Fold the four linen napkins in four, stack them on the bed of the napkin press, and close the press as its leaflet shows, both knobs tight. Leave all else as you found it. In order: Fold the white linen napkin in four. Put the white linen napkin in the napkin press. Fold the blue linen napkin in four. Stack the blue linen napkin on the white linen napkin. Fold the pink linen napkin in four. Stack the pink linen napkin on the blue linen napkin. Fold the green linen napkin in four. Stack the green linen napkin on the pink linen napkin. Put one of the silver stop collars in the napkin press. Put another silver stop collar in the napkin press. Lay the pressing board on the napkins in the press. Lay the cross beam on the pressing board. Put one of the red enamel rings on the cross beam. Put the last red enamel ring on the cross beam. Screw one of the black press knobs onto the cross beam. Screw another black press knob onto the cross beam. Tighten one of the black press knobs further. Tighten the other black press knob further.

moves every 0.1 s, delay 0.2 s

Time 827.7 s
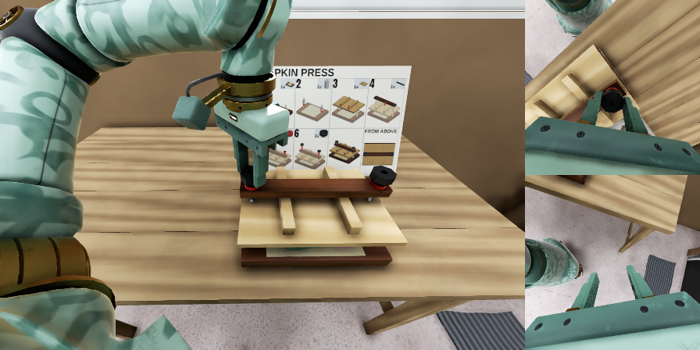C541 R597552224499591542586479547050e605542141 L493550310500600501446499584037e424508328 E534541

L499499499499539500500
L499499499500539500500
L499499499500538500500
L499499499499538500500
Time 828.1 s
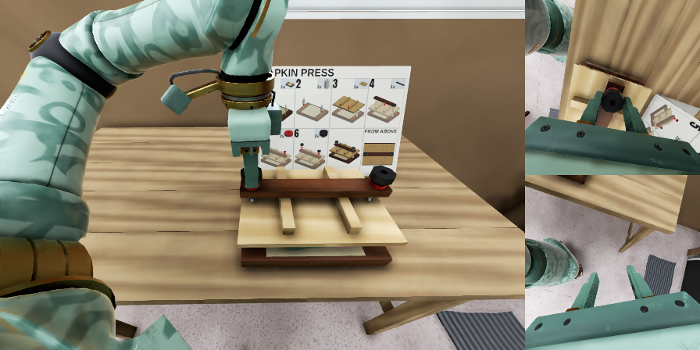C541 R597552224499591542586479547050e605542141 L493550310500600501503499600037e426514330 E534541

L499499499499539500500
L499499499500530500500
L499499499500514500500
hold
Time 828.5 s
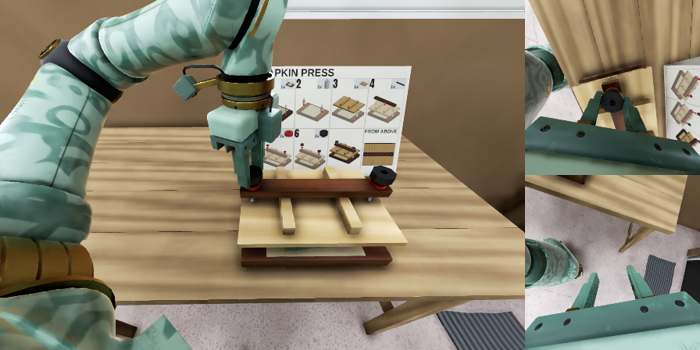C541 R597552224499591542586479547050e605542141 L493551310501600501557499582037e426515331 E534541

hold
L499499499500500500519
hold
hold
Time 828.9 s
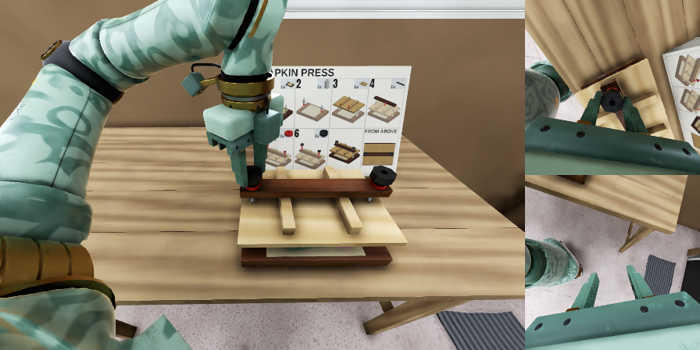C541 R597552224499591542586479547050e605542141 L493551310501600501563499577037e426515331 E534541

L500500500
hold
hold
L500500499500496500500
L500500500500475500500
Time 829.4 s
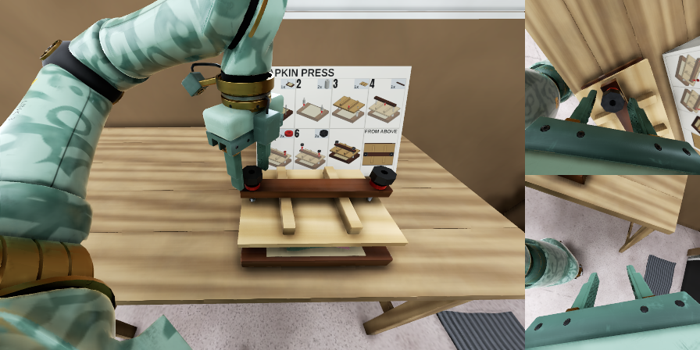C541 R597552224499591542586479547050e605542141 L493550310501600501563499577056e426515331 E534541

L500499500500453500500
L499499500501443500500
L499499499501442500500
L500499499500442500500
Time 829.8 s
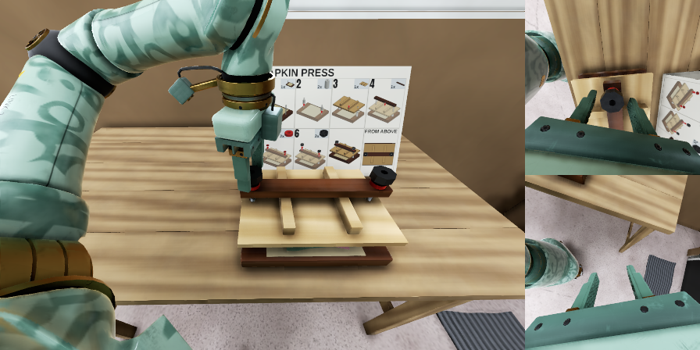C541 R597552224499591542586479547050e605542141 L493551310500600501508499600056e424510328 E534541

L500499500500441500500
L500499500500442501500
L500499499500442501500
L499500499501442500500
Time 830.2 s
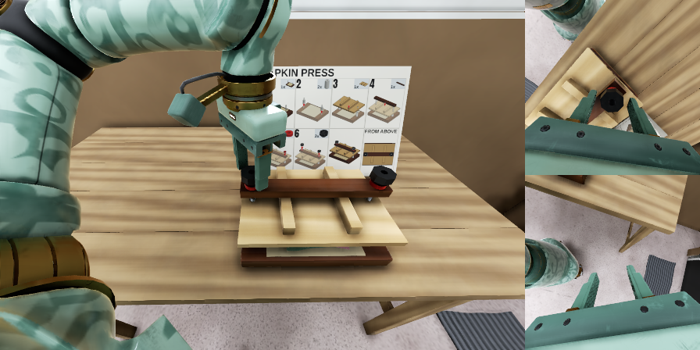C541 R597552224499591542586479547050e605542141 L493550310499600500427499569056e423502325 E534541

L499500499501442500500
L500499499500442501500
L500499499500442501500
L500499499501442500500
